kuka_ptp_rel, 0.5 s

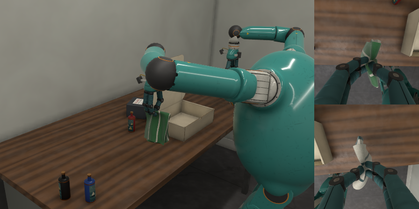R joints 49 101 -32 113 -77 90 -54, 368 -428 213, -1 -1 -100, -10 -100 1, 0, tips 0 -13 146, 12 4 147, -12 3 147. L joints 93 84 -72 120 -78 88 -38, 392 276 212, -1 2 -100, -7 -100 -2, 0, tips 0 11 146, 12 -4 147, -12 -2 147. Torso joints 473. Base. Camera -263 1205 704, 52 -76 -38, -82 -58 3

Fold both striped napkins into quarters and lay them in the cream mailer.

R: PTP_REL {A1 8.56, A2 -12.06, A3 -1.21, A4 0.50, A5 -4.72, A6 8.30, A7 8.20}
R: GRIP(0.2)
L: PTP_REL {A1 5.42, A2 -18.59, A3 -0.69, A4 -8.60, A5 -0.63, A6 2.06, A7 12.36}
SET_torso({t1 1.4})
